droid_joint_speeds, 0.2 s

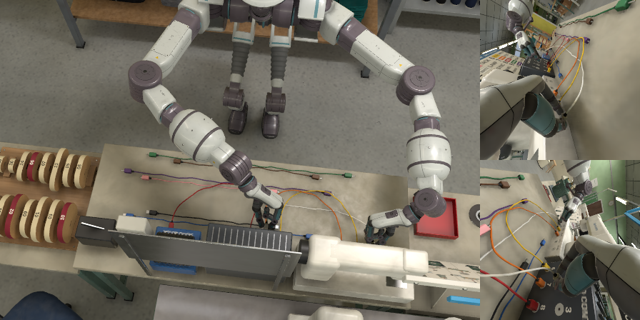R joints 135 22 -97 79 92 -36 -37, 938 117 125, 57 3 -82, 5 100 8, 2, tips 21 42 153, 24 74 155, 9 56 78. L joints 126 57 -93 55 141 -64 -115, 935 503 54, 55 -9 -83, 1 99 -10, 2, tips 21 -42 153, 25 -73 155, 9 -55 79. Torso joints 274. Base. Camera 1466 73 1757, -42 -4 -91, -13 99 1

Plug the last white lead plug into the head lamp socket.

[0.01, -0.04, -0.01, -0.06, 0.01, -0.06, -0.11, 1.00, 0.000, 0.000, 0.000, 0.000, 0.000, 0.000, 0.000, 0.000, 0.000, 0.00, 0.03, 0.00, 0.07, -0.03, 0.13, 0.09, 1.00, 0.000, 0.000, 0.000, 0.000, 0.000, 0.000, 0.000, 0.000, 0.000, 0.000, 0.000, 0.000, 0.00]
